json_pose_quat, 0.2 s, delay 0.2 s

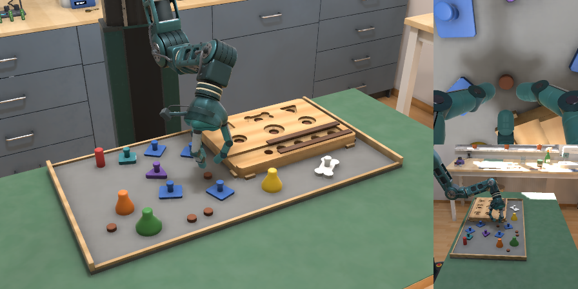R 517 25 66, 0 0 -100, -68 73 0, 28, tips 0 -22 153, 19 11 152, -19 11 153. Base. Camera 1495 -284 699, -82 28 -50, 33 94 -2
{"arm": {"position": [0.517, 0.025, 0.066], "rotation": [0.002, -0.366, 0.931, -0.001], "gripper": 0.028, "thumb": [0.000, -0.022, 0.153], "index": [0.019, 0.011, 0.152], "middle": [-0.019, 0.011, 0.153]}, "base": [0.000, 0.000, 0.000]}

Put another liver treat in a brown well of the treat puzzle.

{"arm": {"position": [0.517, 0.025, 0.045], "thumb": [0.000, -0.022, 0.152]}}
